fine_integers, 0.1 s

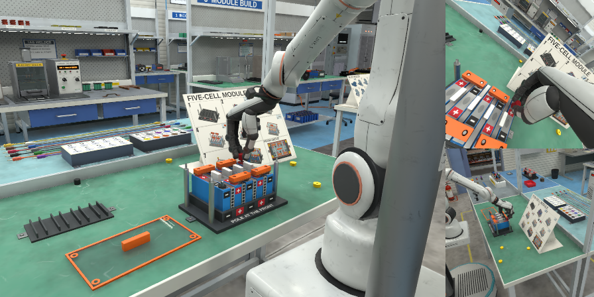R 527 -83 128, 1 0 -100, 100 7 1, 6, tips 21 50 176, 34 78 177, 8 77 177, -14 60 80, -31 60 72. Base. Camera -211 521 438, 77 -56 -30, -58 -81 1
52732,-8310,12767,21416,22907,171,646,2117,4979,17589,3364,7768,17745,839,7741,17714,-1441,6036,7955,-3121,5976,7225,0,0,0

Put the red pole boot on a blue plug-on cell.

52698,-8280,12395,21432,22924,158,0,2246,7350,16792,3093,6595,17283,807,6684,17214,-1464,6073,7927,-3066,5975,7233,-3,1,-1
